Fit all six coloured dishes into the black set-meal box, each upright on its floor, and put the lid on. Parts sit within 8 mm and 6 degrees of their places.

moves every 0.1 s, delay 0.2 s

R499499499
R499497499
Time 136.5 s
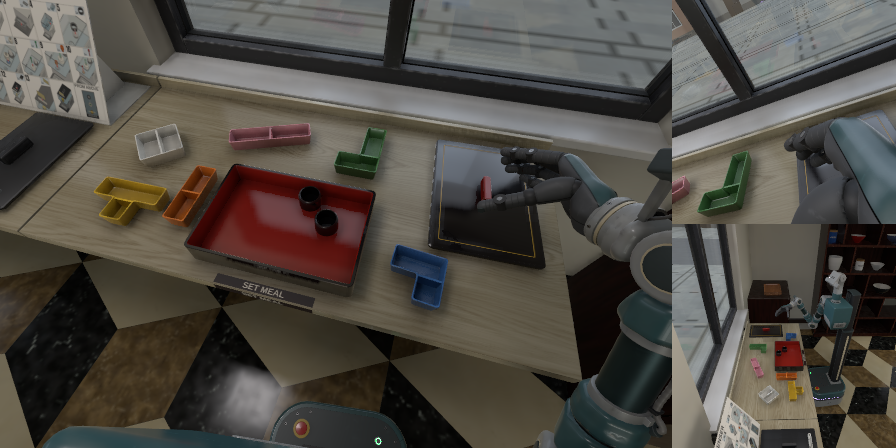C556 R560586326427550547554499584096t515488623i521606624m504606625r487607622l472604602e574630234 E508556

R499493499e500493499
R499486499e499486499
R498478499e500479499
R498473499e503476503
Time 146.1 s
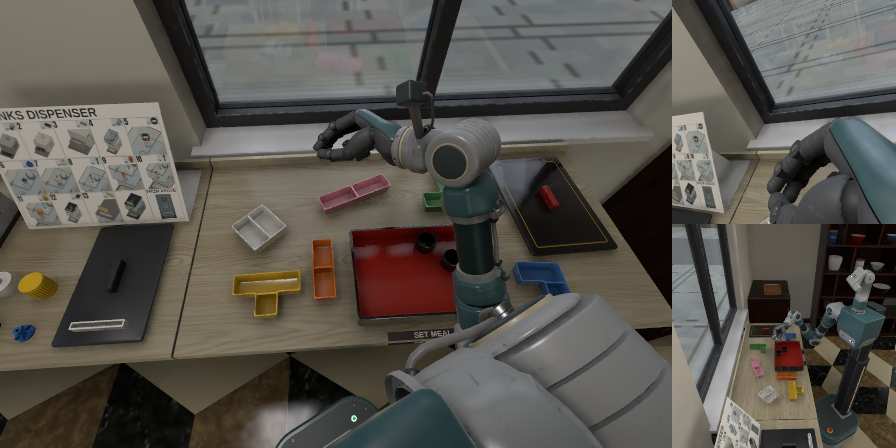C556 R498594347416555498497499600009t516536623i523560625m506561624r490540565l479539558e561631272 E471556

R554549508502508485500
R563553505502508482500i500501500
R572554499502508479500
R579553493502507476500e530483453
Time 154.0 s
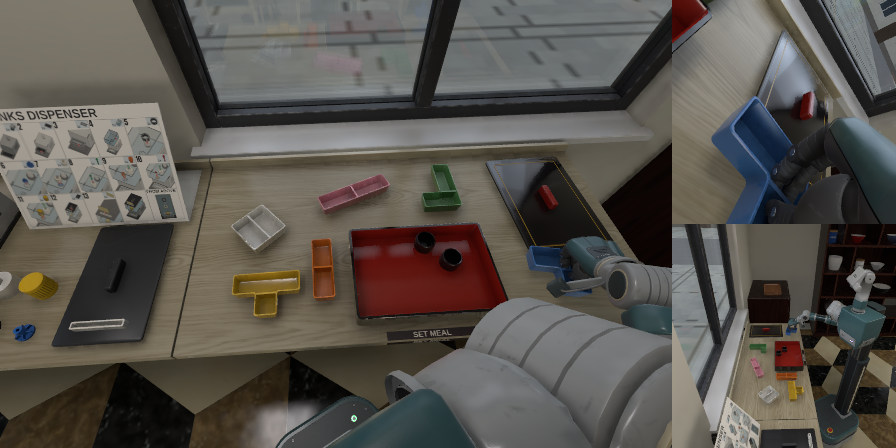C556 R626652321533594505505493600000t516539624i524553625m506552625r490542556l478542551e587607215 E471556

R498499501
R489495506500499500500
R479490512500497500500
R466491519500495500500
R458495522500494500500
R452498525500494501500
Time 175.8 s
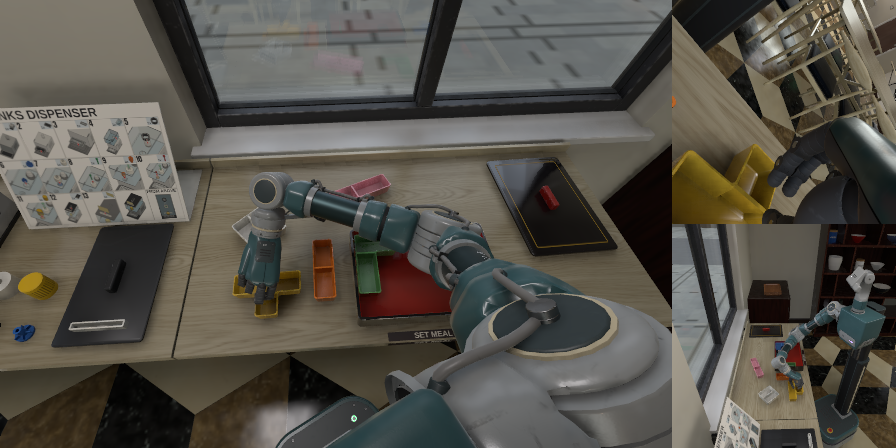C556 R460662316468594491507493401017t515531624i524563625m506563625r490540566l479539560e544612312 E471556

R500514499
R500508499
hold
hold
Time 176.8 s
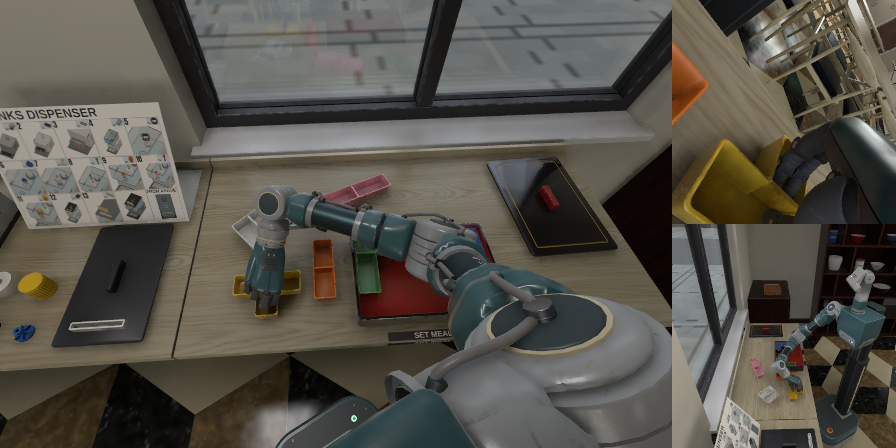C556 R461669316468594491507493401014t515532624i524561625m506561625r490540566l479539560e543614311 E471556

Rt500503500i500495500m500495500
Rt500503500i500495500m500495500
Rt500503500i500495500m500495500
Rt500504500i500496500m500496500
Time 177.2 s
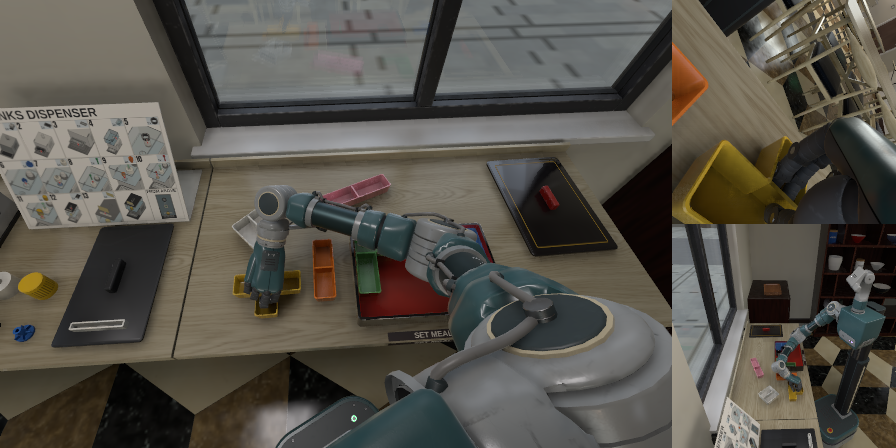C556 R461669316468594491507493401004t515536624i524555626m506555625r490540566l479539560e543614311 E471556

Rt501503499i499498499m500498499
Rt501510496i498496497m500496497r500501498l500501498
Rt502517493i498493496m499493495r500500497l501500497
Rt502518493i498492497l501501497
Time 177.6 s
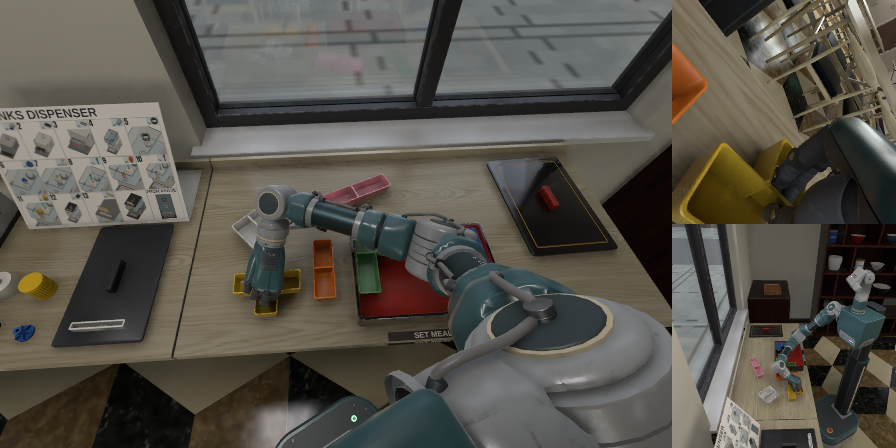C556 R461669316468594491507493400001t515537624i523553625m506553625r490540565l479539559e543614311 E471556

Rm499492496r500500497l501501497
Rt502516494r500500497
R500498499r500500497l500500498
R499491499r500500497l500500498e502495505
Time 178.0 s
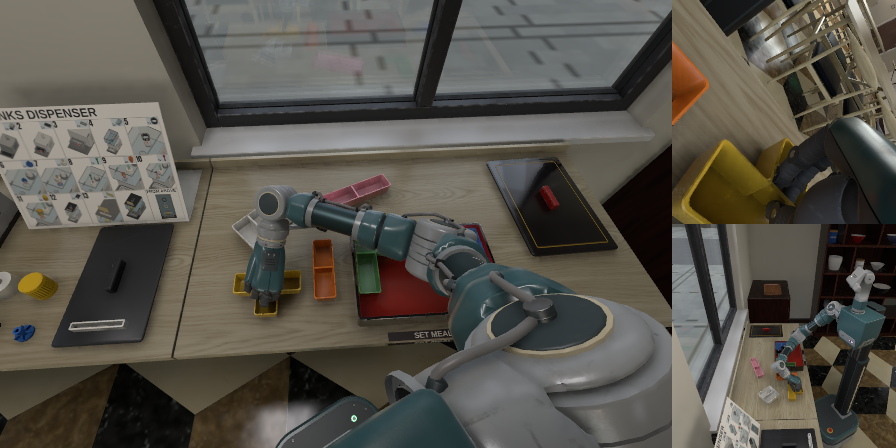C556 R461669316468594491507493400000t515539624i523553625m506553625r490540562l479540555e543614311 E471556

R499483499
R500474499r500501497l500501498
R500469498
R500468499
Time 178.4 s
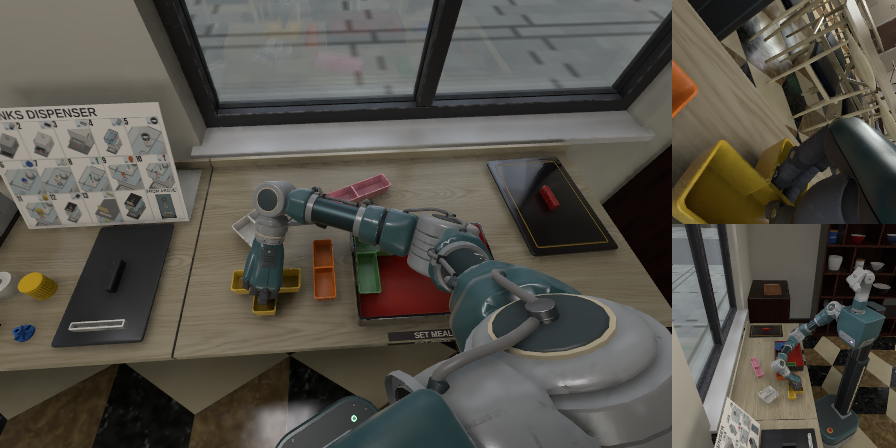C556 R461663316468594491507493400000t515538624i523553625m506553625r491540559l479540553e544612312 E471556

R500472499500499500500r499501499l500501498
R500482499
hold
Rr500501499
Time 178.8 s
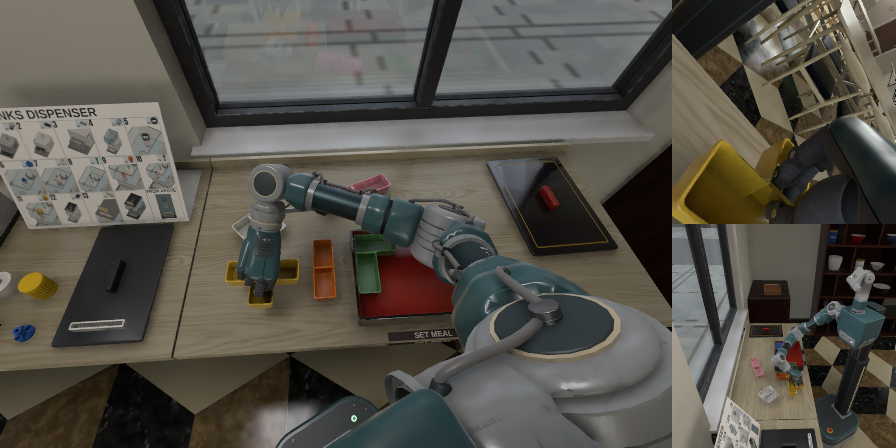C556 R461652316468594491508493401000t515538624i523553625m506553625r490541557l478542551e545609315 E471556

hold
hold
hold
R503494500500505500500
R508490501500509500500
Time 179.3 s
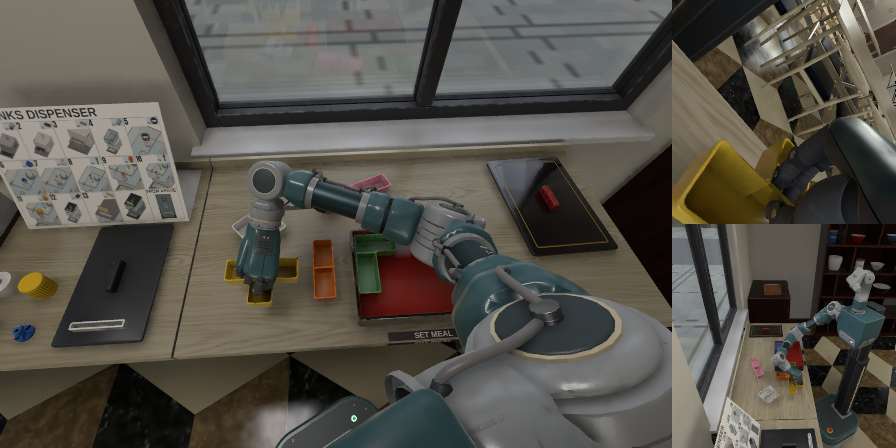C556 R461652316468594491508493401000t515538624i523553625m506553625r490542556l478542551e545609315 E471556

R513490502500514500500
R516495503500517500500
R518498503500519500500
R519499504500520500500
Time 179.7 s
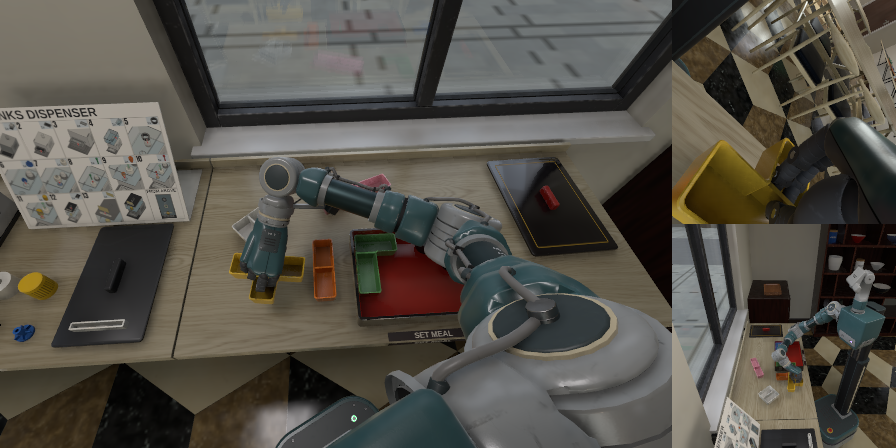C556 R465649317467594496491493401000t515538624i523553625m506553625r490542556l478542551e554609313 E471556

R518499504500520500500
R518499504500520499500
R518500503500520499500
R518500503500520500500t501516494m500493497r500501500
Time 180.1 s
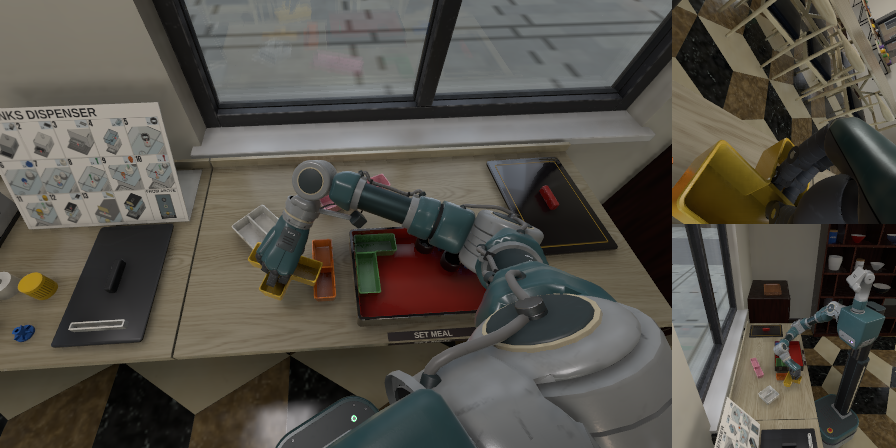C556 R472649319467594506464493407000t515538624i523553625m506553625r490542556l478542551e567607308 E471556

R518499503500520500500
R518499504501520500500
R517499504501520499500
R517500504500520499500
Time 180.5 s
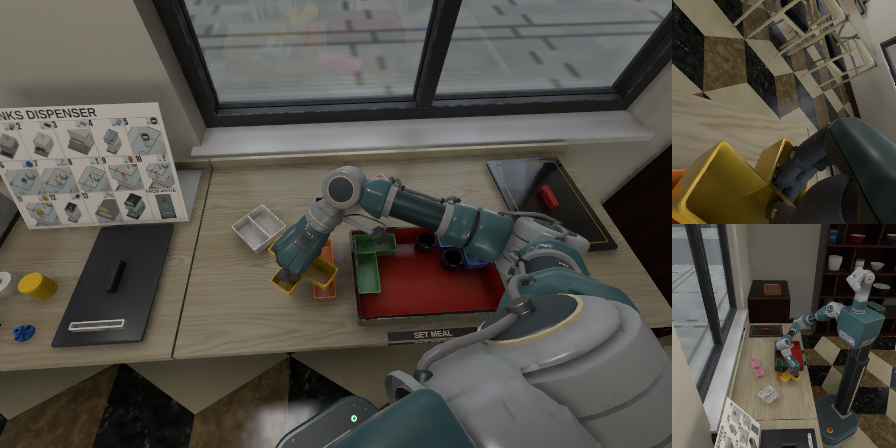C556 R480649322471594514440493421000t515538624i523552625m507553625r490543556l478542551e579604303 E471556

R517500504500520500500
R518500504500520500500
R518499503500520500500
R518499504500520500500
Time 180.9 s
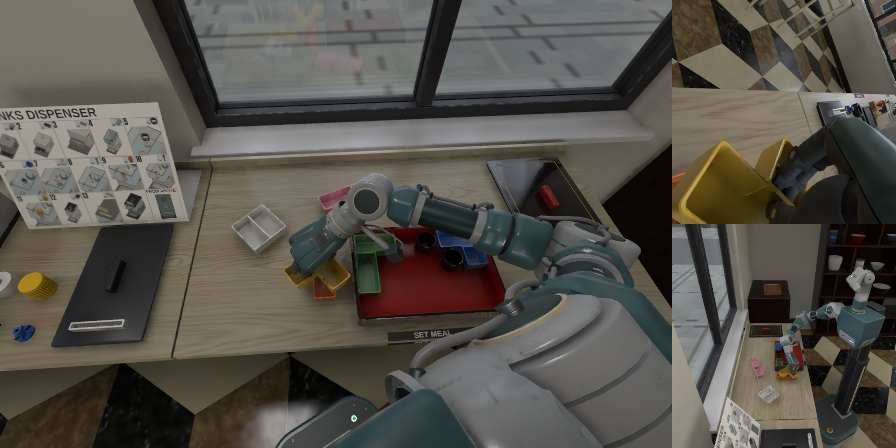C556 R487649324476595522420494441000t515538624i523552625m507553625r490543556l478542551e590598297 E471556

R517499504500519499500
R517499504500519499500
R517499504500520500500
R517500503500520500500
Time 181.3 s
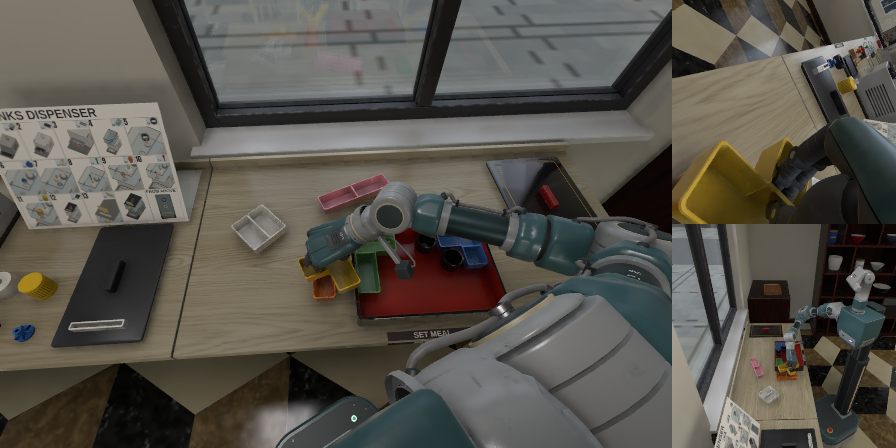C556 R495649327484595527407494464000t515538624i523552625m507553625r490543556l478542551e598591293 E471556

R517500503500520499500
R517499504500520499500
R516499504500520500500
R516499504500520500500
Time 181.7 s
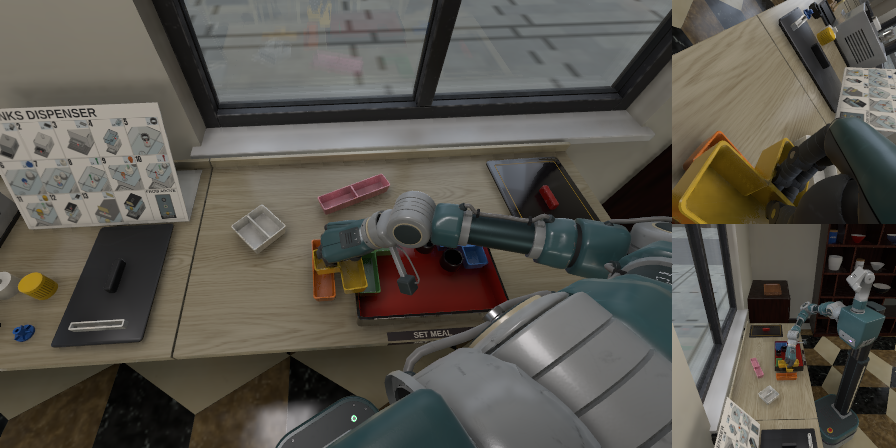C556 R502649329492595530401494492000t515538624i523552625m507553625r490543556l478542551e603586289 E471556

R516499504500520500500
R517499505500520499500
R517500505500520499500
R517500505500520500500
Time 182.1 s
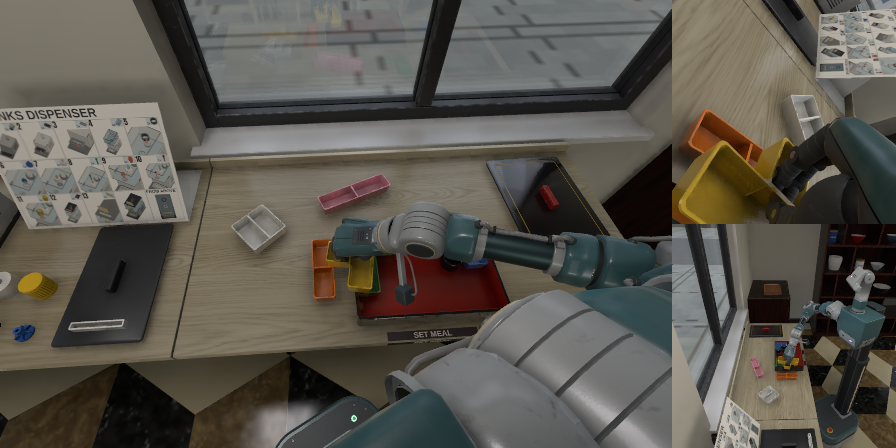C556 R509649331500595531402494519000t515538624i523552625m507553625r490543556l478542551e606587280 E471556

R516499504500520500500
R516499505499520499500
R516500506500520499500
R517500506500520500500
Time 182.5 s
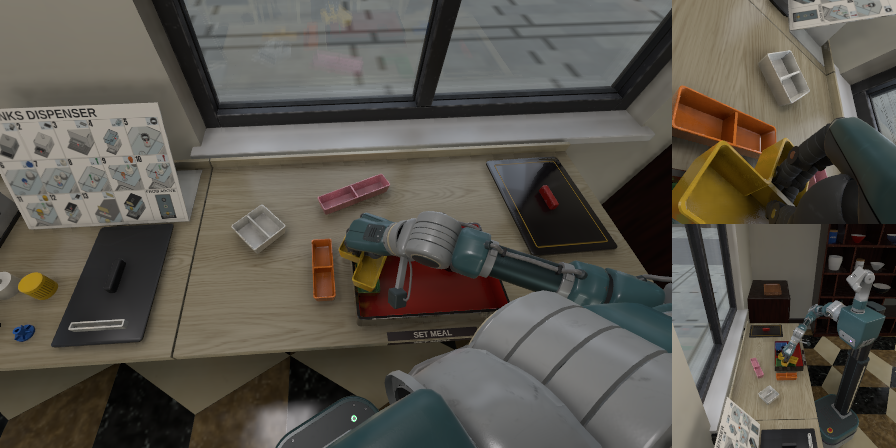C556 R517649333509595529411494546000t515538624i523552625m507553625r490543556l478542551e605595269 E471556

R517500505500520500500
R517499505500520499500
R516499506500520499500
R516499506500520500500
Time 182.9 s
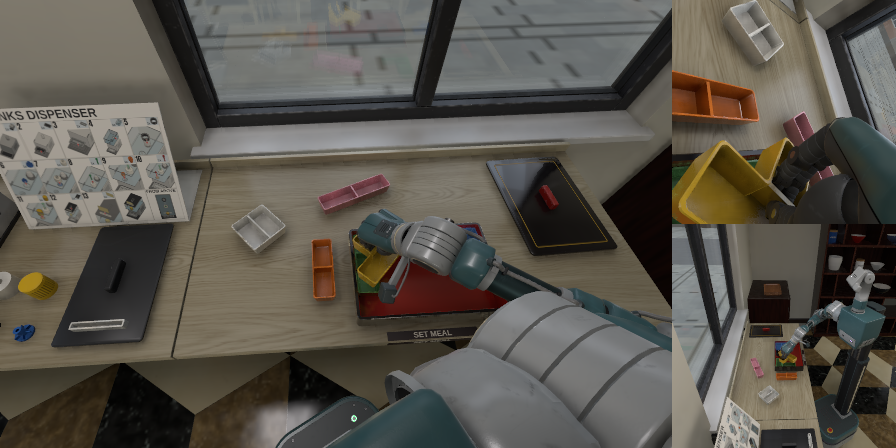C556 R524650336516595525427494568000t515538624i523552625m507553625r490543556l478542551e601604260 E471556

R516499506500520500500
R517499506500520500500
R517499507500520499500
R517500507499520499500
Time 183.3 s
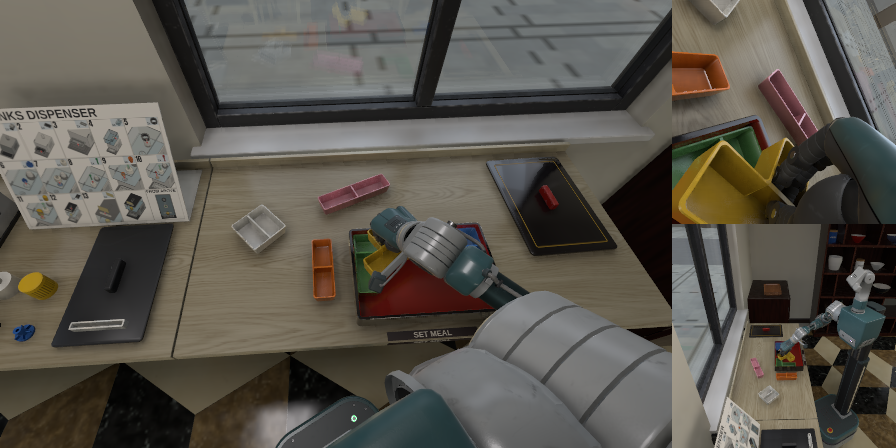C556 R532649338522596519449494586000t515538624i523552625m507553625r490543556l478542551e596611254 E471556

R516500506499519499500
R516500506500518500500
R515501506500517500500
R513503505500515500500
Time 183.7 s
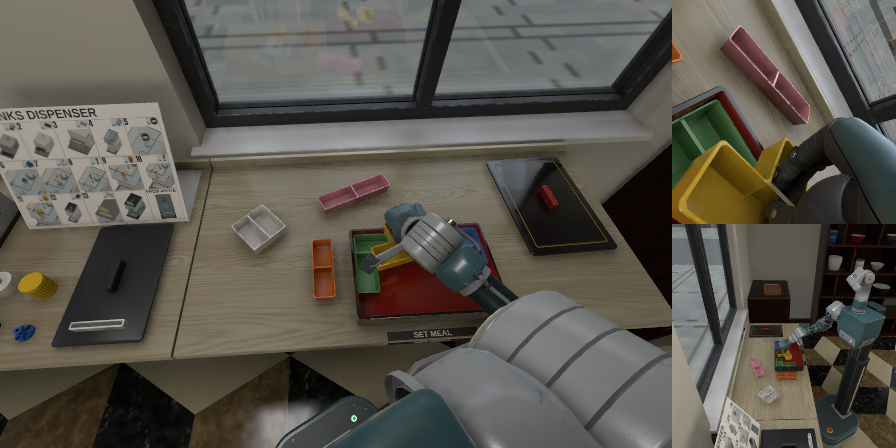C556 R539650341526596512474495596000t515538624i523552625m507553625r490543556l478542551e590617252 E471556

R510508503500512499500i499493497m499492496
R507512502500508499500
R503509501500504500500
R501503500500502500500
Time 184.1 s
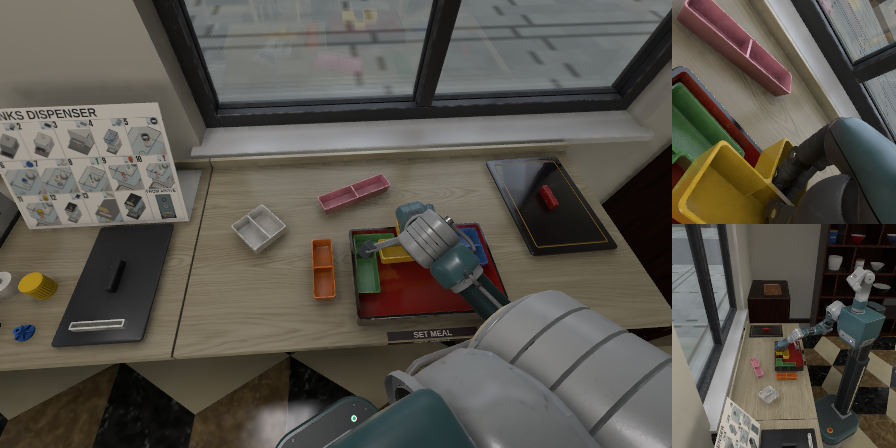C556 R544653342528596507491495599000t515538624i524552625m507553625r490543556l478542551e585621251 E471556

hold
hold
hold
hold
hold
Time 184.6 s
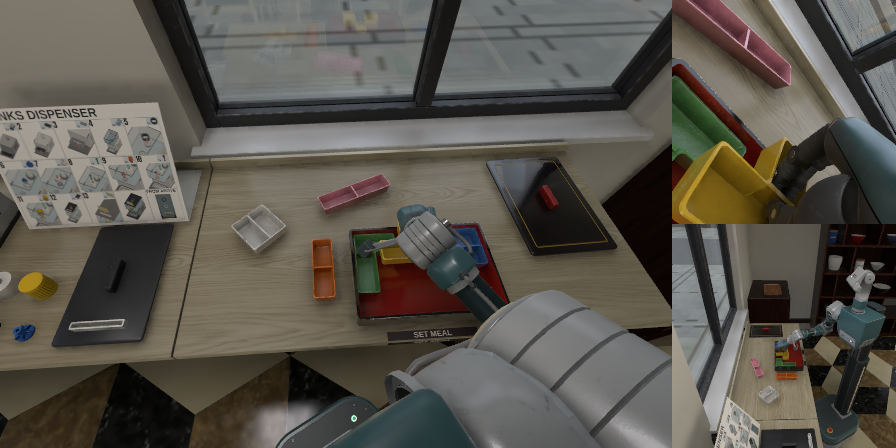C556 R544654342528596506493496600000t515538624i524552625m507553625r490543556l478542551e584621251 E471556

R499499500
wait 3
R499507498501501498500
R499516497502502496500
R499520497e497502494
R500519498
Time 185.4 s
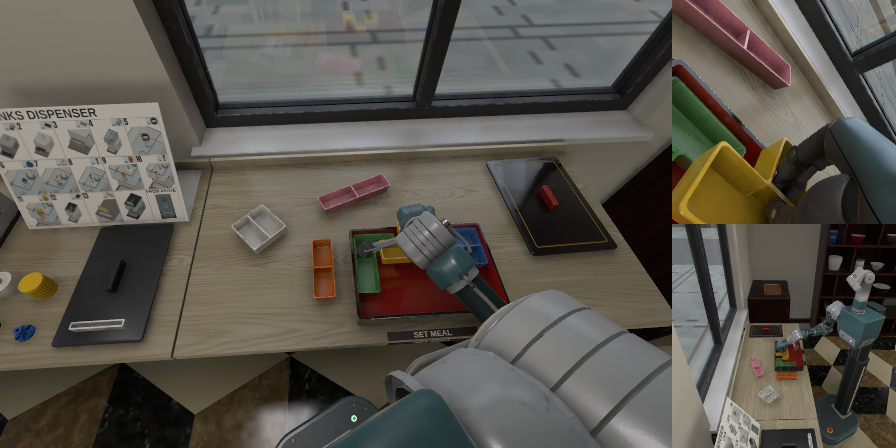C556 R544656342530595507494495600000t515538624i524552625m507553625r490543556l478542551e583622250 E471556

R500517499
R499515499
R499512499
R499510499
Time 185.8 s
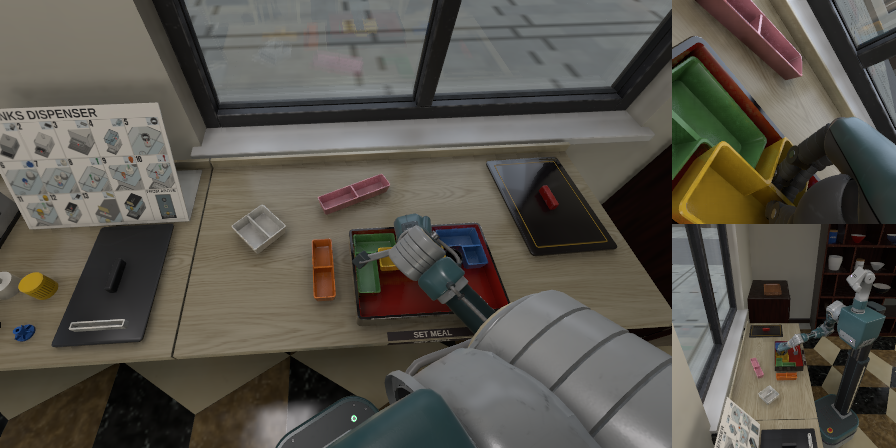C556 R544663342532595507494494600000t515538624i524552625m507553625r490543556l478542551e582623248 E471556

hold
R499502499i498494498m498492495
hold
hold
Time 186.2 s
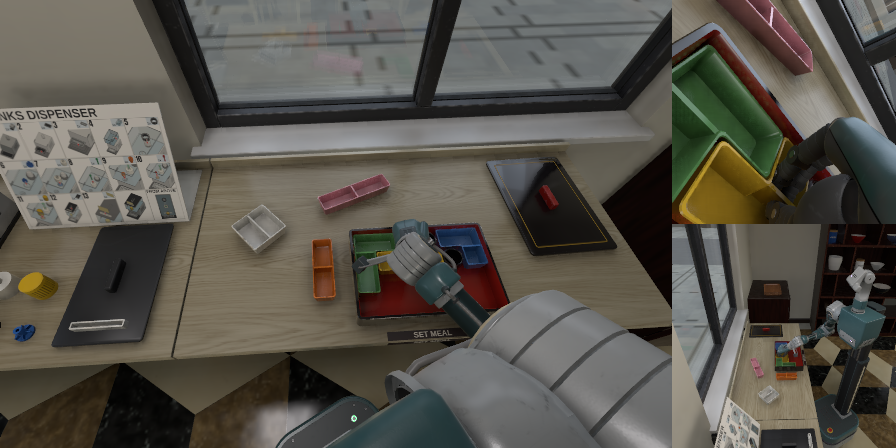C556 R544667342532595507494494600000t515538624i524552625m507553625r490543556l478542551e581623248 E471556

Rt501512496i499495498m500494497
Rt501504499i500498499m500498499
Rt500499500i500501500m501500500
Rt500499500m500501500
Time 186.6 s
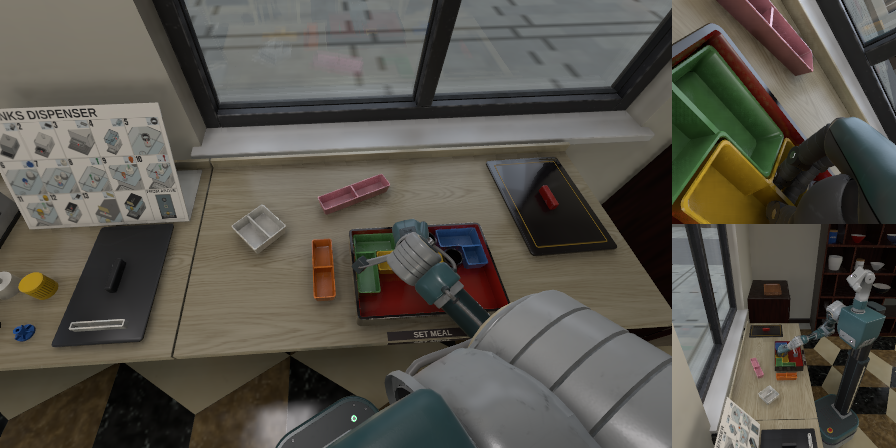C556 R544667342532595507494494600000t514538624i523552625m506553625r490543556l478542551e581623248 E471556

Rt500498500i500502500m500502500
Rt500498500i500503500m500503500
Rt500494500i500508500m500508500r500499501l500499501
Ri500508500r500500503
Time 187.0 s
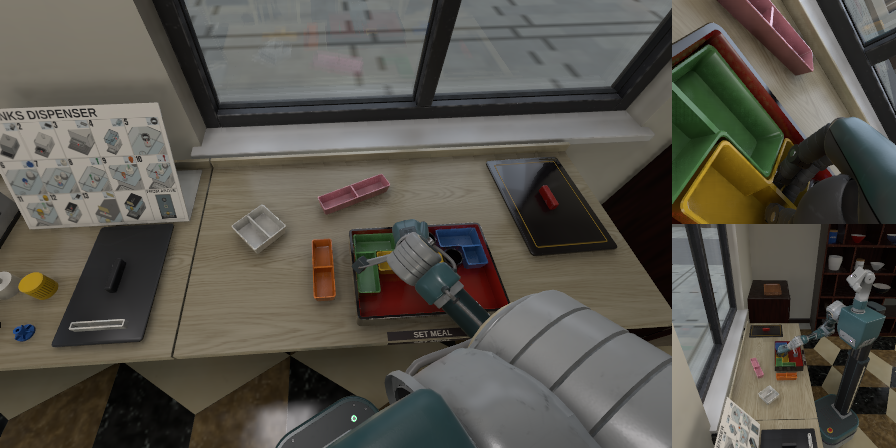C556 R544667342532595507494494600005t514536624i524555625m506555625r490543556l478542551e581623248 E471556

Rt501497500m500506500r500499504l500499504
Rr500499503l501497505
R500498500r500497504l501498506
R500490500r500498504
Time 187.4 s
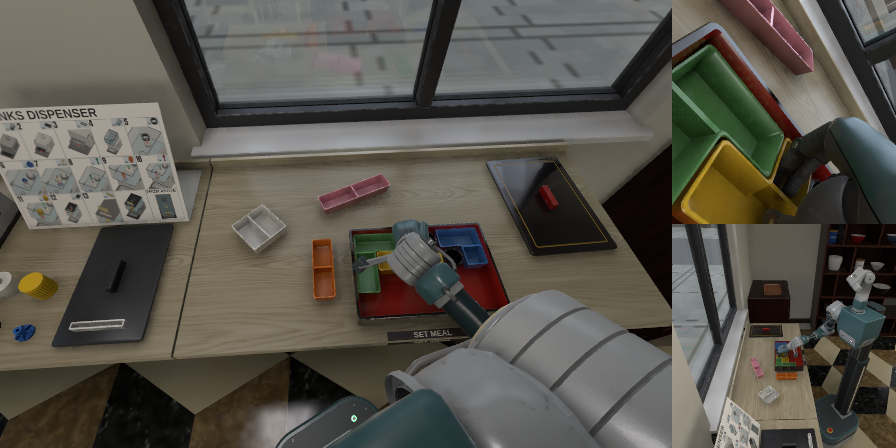C556 R544667342532595507494494600017t515531624i524562625m506562625r490542560l478540554e581623248 E471556

R499479499l500501503
R495469498r500500502l500500502
R490464498r500500502
R475466495501500499500r500500502
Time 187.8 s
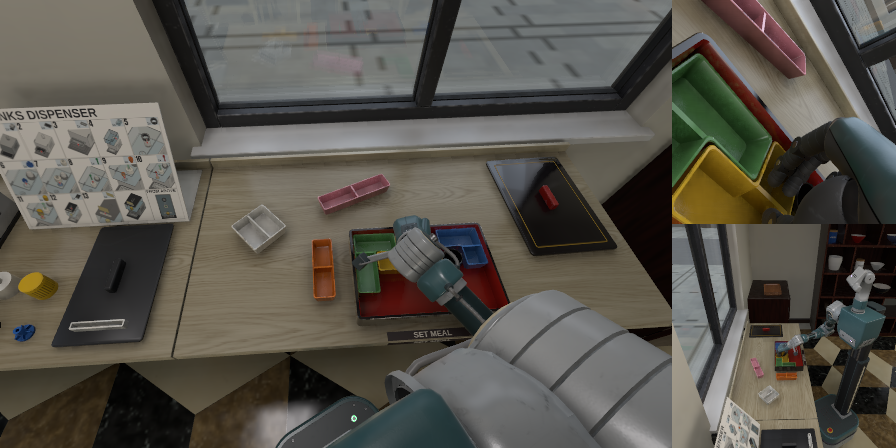C556 R544660342531595507494494600017t515531624i524563625m506563625r490540564l479539559e582623249 E471556

R461474492e480513519
R450485489e470517519
R447493489500500500500e464518516
R445498488e459518512
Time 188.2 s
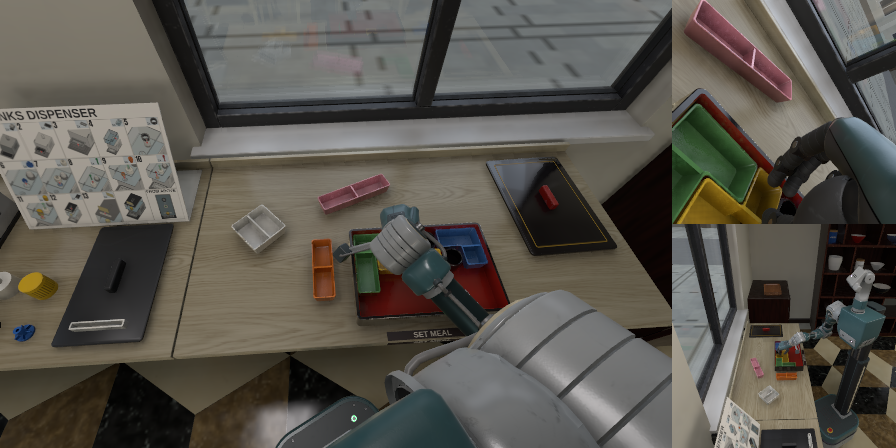C556 R531649339532594508494493600017t515531624i524563625m506563625r490540566l479539559e575627256 E471556

R446500488e459516511
R448501488501500500500
R450503489
R456507490
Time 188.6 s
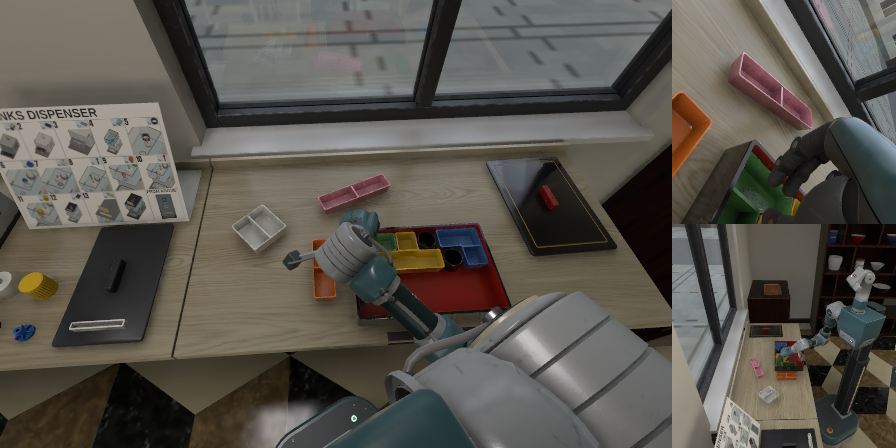C556 R509649335532594509495493600017t515531624i524563625m506563625r490540566l479539559e558634260 E471556

R463511491
R475516493e486503500
R485518495e498500503
R494513498e504499504
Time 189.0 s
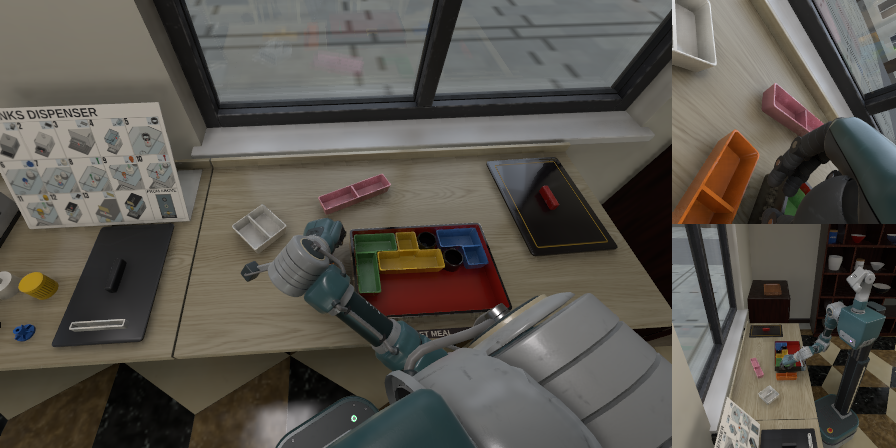C556 R495653332532594509495493600017t515531624i524563625m506563625r490540566l479539559e547637261 E471556

Re503499502
hold
hold
R501510498
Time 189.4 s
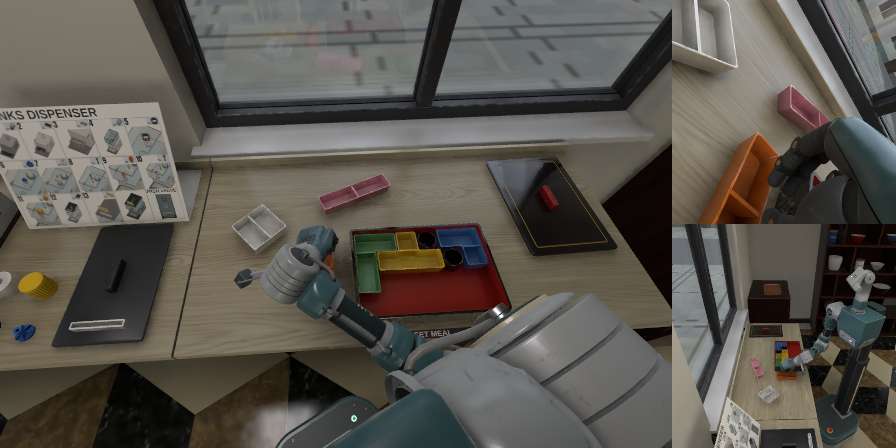C556 R493657332532594509494492600017t515531624i524563625m506563625r490540566l479539559e547636262 E471556

R502520498
R502525498
R501521498
R500518498
R499515499
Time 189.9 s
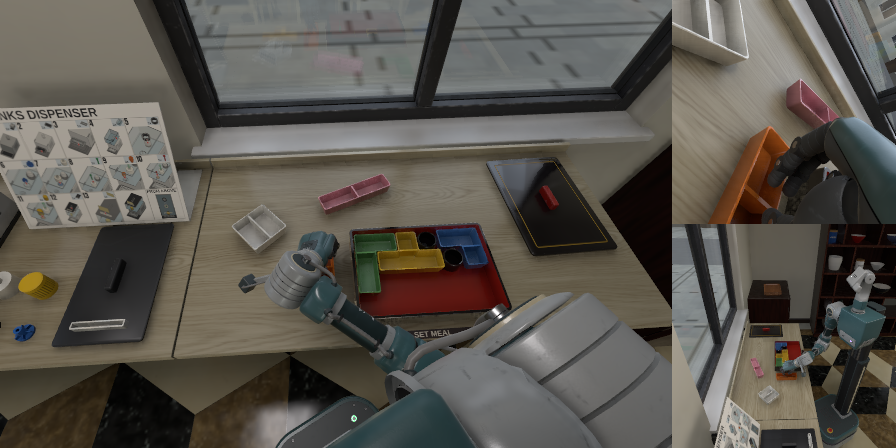C556 R493664331532594509495492600017t515531624i524563625m506563625r490540566l479539559e549636259 E471556

R499509499
hold
hold
hold
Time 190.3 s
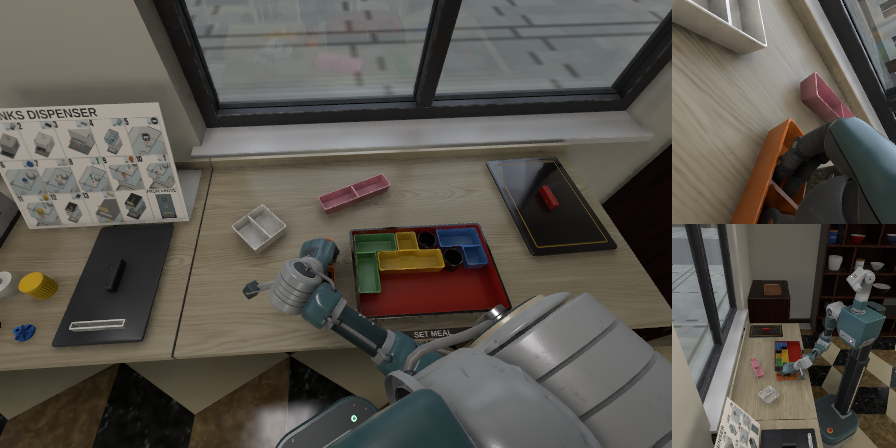C556 R493669331532594509494492600017t515531624i524563625m506563625r490540566l479539559e550636258 E471556

Rt500504500i500495500m500496500
hold
Ri500495500m500496500
Rt500503500i500495500m500496500
Rt500503500i500495500m500496500
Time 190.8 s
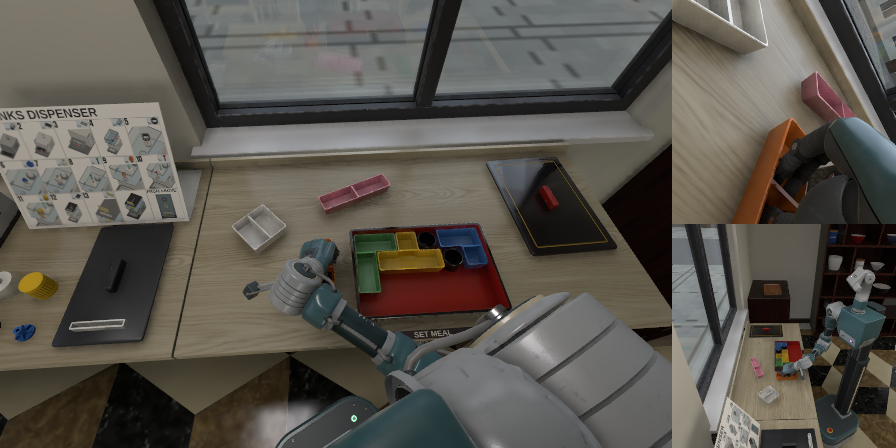C556 R493669331532594509494492600010t515534624i524559625m506560625r490540566l479539559e550636258 E471556

Ri500494500m500496501
Rt500503500i500495499m500496500
Rt500502500i500499499m500495500
Rt500504499i499497499m500498499
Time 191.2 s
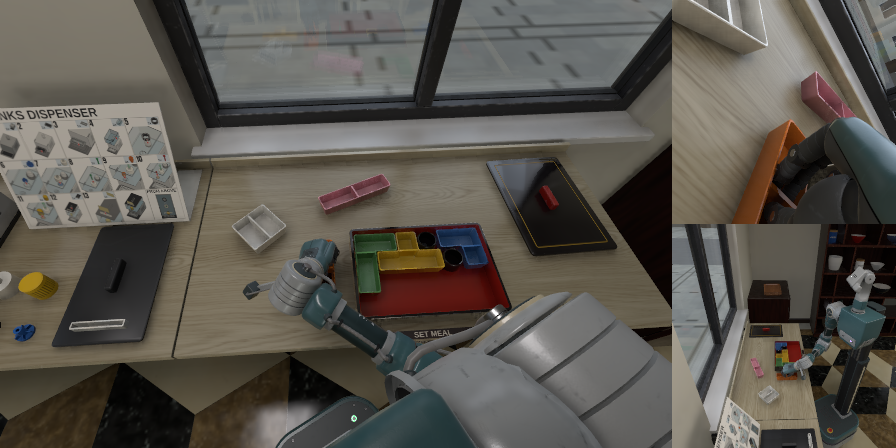C556 R493669331532594509494492600003t515537624i524554626m506555626r490540566l479539559e550636258 E471556

Rt501511496i498494498m500497497r500501498l500501498
Rt502518493i498491497m500494496r500500497l501500497
Ri498491496m499493496l501501497
Rt502517493i498490496m499492496r500500497l501501497
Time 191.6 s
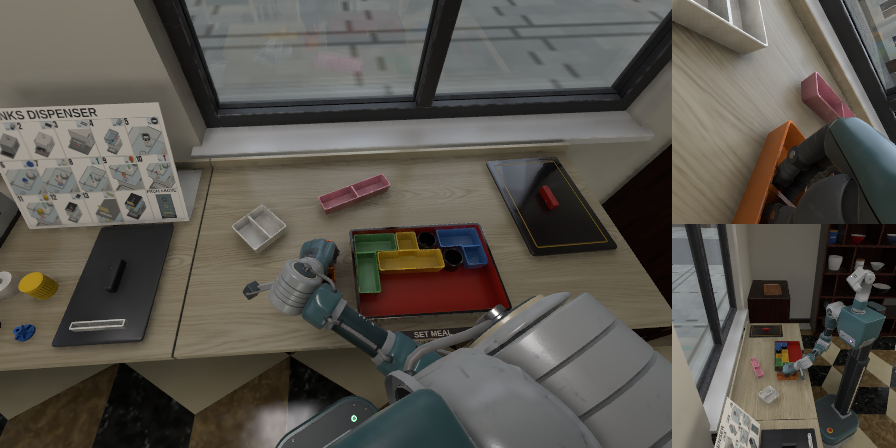C556 R493669331532594509494492600000t515538624i524552626m506554625r490540565l478539558e550636258 E471556

Rr500500497
R500495499l500500498
R500487499r500500497l500500498
R500478499
